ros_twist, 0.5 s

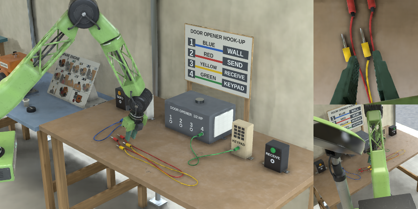R 712 31 844, -18 33 -93, 88 47 0, 25. Base. Camera 386 -2067 1880, 20 90 -38, 97 -22 -2

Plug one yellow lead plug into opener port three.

twist: {linear: {x: -0.009, y: 0.018, z: -0.071}, angular: {x: 0.01, y: 0.00, z: 0.04}}
gripper: {position: 0.025}
cmd_vel: {linear: {x: 0.000, y: 0.000}, angular: {z: 0.000}}
